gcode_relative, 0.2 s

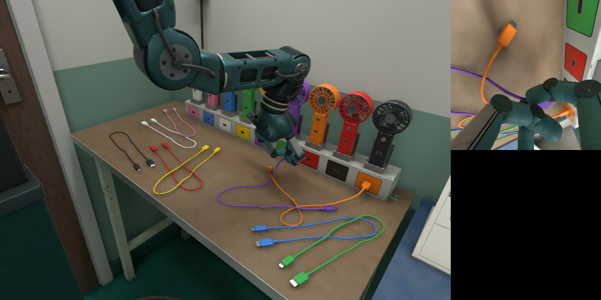R 438 -134 55, 28 -28 -92, 65 -65 40, 15, tips 0 29 104, 8 5 131, -8 5 131. Base. Camera -111 -419 439, 64 58 -50, 68 -73 1

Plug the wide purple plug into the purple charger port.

G91 G1 X-2.0 Y35.9 Z-0.8 A0.3 B0.1 C10.8 S0.5
